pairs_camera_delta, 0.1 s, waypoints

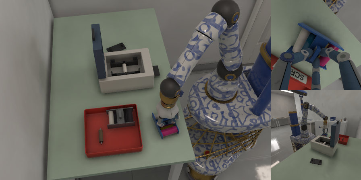R 132 135 1230, 2 57 82, 33 77 -54, 16, tips 0 -17 146, 15 9 146, -12 7 146. Base. Camera 1137, -2 -58 -82

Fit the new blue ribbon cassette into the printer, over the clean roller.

position x=+0 y=+0 z=+0 rotation rx=-0.3 ry=+0.2 rz=+0.4 grip=-11 thumb thumb_x=+0 thumb_y=+25 thumb_z=-14 index index_x=-28 index_y=-16 index_z=-21 middle middle_x=+27 middle_y=-16 middle_z=-22 | base forward=+1 left=-1 turn_left=+0.0
